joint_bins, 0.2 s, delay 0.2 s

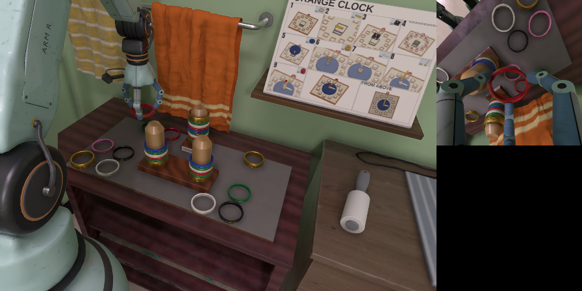R joints -14 24 104 -2 44 -8, 458 118 956, 0 0 -100, 92 40 0, 68, tips 0 -43 146, 36 21 146, -36 21 146. Torso joints 281. Base. Camera -165 -337 1411, 75 24 -62, 36 -93 8

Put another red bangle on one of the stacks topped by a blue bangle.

136 123 139 129 123 123 96 128 128 128 128 128 128 128 128 128 128 128 128 128
